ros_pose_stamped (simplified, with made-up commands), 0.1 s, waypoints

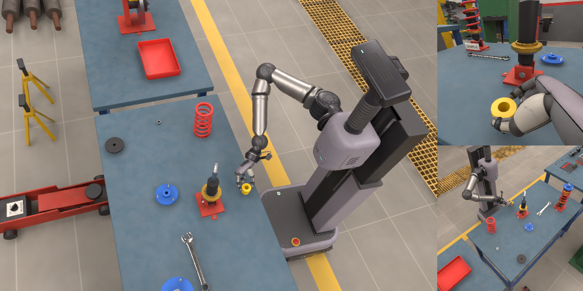R 403 10 52, -6 77 -64, 100 8 0, 21, tips 13 15 104, 12 60 105, 5 38 53, -8 35 48. Base. Camera 782 584 1349, -20 -51 -83, -97 23 9
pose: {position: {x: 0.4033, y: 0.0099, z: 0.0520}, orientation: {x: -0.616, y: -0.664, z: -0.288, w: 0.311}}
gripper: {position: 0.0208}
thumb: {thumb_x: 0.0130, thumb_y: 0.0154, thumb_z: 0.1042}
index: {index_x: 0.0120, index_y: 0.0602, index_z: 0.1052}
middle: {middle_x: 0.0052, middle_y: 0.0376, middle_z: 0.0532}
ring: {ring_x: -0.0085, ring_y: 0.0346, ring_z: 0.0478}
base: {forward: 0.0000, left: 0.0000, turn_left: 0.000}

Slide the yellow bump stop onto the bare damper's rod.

pose: {position: {x: 0.4134, y: 0.0163, z: 0.0770}, orientation: {x: -0.615, y: -0.667, z: -0.285, w: 0.309}}
gripper: {position: 0.0061}
thumb: {thumb_x: 0.0144, thumb_y: 0.0306, thumb_z: 0.1012}
index: {index_x: 0.0147, index_y: 0.0458, index_z: 0.1021}
middle: {middle_x: 0.0052, middle_y: 0.0378, middle_z: 0.0528}
ring: {ring_x: -0.0084, ring_y: 0.0349, ring_z: 0.0472}
base: {forward: 0.0000, left: -0.0002, turn_left: 0.000}
